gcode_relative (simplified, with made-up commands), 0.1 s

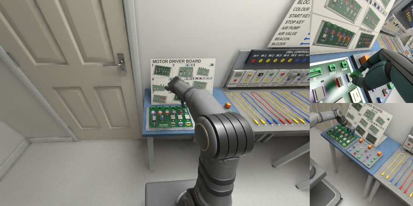R 516 -57 77, 0 -1 -100, 48 -88 1, 3, tips 12 29 104, 13 52 105, 6 38 53. Base. Camera 23 154 550, 74 -5 -67, -6 -100 0

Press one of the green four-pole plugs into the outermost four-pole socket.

G91 G1 X3.2 Y13.0 Z0.4 A-0.1 B-0.2 C3.8 S0.0
